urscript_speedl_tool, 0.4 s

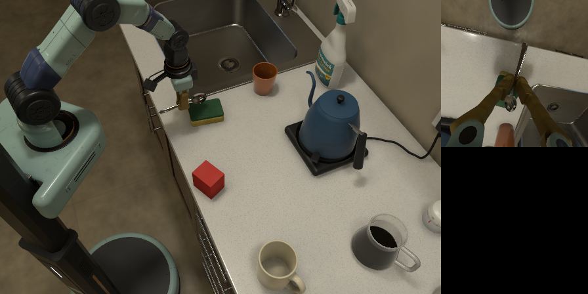R -108 792 714, 0 100 0, -34 0 94, 5. Camera 865, -1 81 58, 100 1 0

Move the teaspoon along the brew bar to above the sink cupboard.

speedl(in_tool([0.054, 0.102, 0.025, 0.02, 0.00, 0.12]), a=5)
rq_move(255)
